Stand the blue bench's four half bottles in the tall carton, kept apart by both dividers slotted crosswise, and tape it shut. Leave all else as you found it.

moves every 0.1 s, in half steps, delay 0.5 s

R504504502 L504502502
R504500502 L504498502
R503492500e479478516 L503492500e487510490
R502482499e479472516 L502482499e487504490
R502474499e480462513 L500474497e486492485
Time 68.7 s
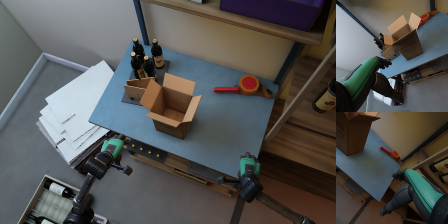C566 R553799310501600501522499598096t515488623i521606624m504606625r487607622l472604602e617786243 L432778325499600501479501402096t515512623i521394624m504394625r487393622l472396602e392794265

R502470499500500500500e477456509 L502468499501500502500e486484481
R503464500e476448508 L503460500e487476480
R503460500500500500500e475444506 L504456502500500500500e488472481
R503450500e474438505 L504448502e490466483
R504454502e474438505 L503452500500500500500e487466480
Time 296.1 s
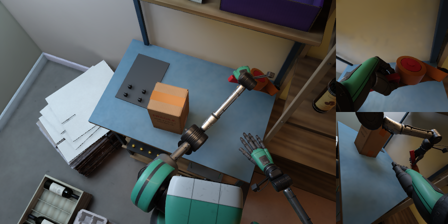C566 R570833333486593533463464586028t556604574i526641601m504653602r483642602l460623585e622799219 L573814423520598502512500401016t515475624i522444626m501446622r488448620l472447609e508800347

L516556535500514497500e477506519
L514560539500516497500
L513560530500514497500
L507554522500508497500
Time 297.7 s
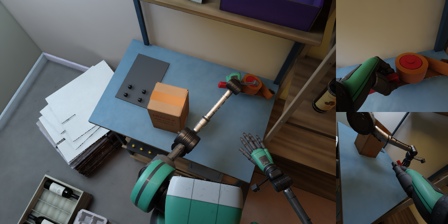C566 R570833333486593533463465586028t556604574i526641601m504653602r483642602l460623585e622799219 L568845432522598500498500400016t515475624i521444626m502445624r487446622l471446610e500810347

L497526502
hold
L502506503501500504500t498462485i500512495m502513492
hold
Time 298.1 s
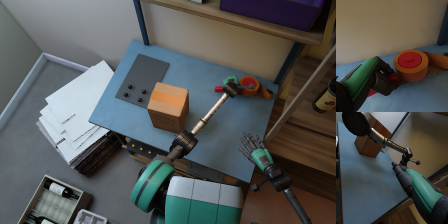C566 R570833333486593533463465586028t556604574i526641601m504653602r483642602l460623585e622799219 L566852432523597500497500400016t515475624i520444625m503445624r486446622l471445610e497814346

hold
L504504502500500503500t498471491i500509497m500509495r502508496l501502499
Lt499490498i500503499m499503498r501503499l500501500
Lt500501500i500499500m499499500r500499500l500499500
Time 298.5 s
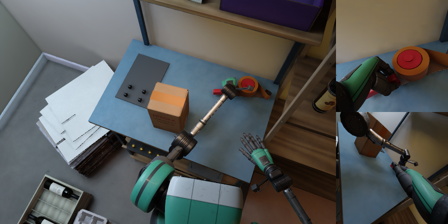C566 R570833333486593533463465586028t556604574i526641601m504653602r483642602l460623585e622799219 L565856432522597500498501400016t515476624i519445625m503445624r486446622l472446609e496815346

L504504502500498503500i500499500m499499500r500498500l500498500
Lt500501499i500498500m500498500r500498500l500497500
Lt500501499i500497500m500498500r500497500l500497500
Lt500503499i500492500m500493500r500493500l500493500
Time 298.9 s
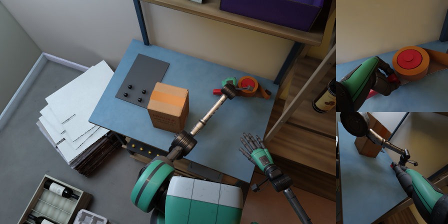C566 R570833333486593533463465586028t556604574i526641601m504653602r483642602l460623585e622799219 L565856432522597500497501400016t515476625i520445625m506445624r487446622l472446609e496815346

Lt500505500i500486501m500487501r500483499l500486500
Lt500507500i501483500m500483501r501486499l500483500
Lt500503500i501488500m499487501r501490500l500487500
Lt500499500r501493500l501490500
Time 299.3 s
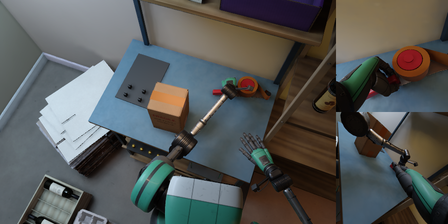C566 R570833333486594533463465586028t556604574i526641601m504653602r483642602l460623585e622799219 L565856432521598500498500400021t515479624i520443625m505443624r487444622l471444609e496815346

hold
hold
hold
hold
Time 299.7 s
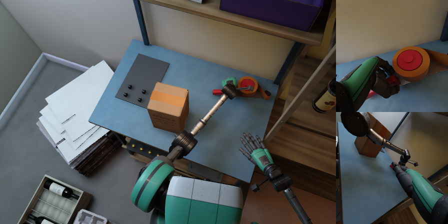C566 R570833333486593533463465586028t556604574i526641601m504653602r483642602l460623585e622799219 L565856432521598500498500400043t515485624i520427625m505428625r487428621l471428610e497815346

hold
L504504502
L505506504
L505506504
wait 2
L504486502t500503500i500496500m500496500r500497500l500497500
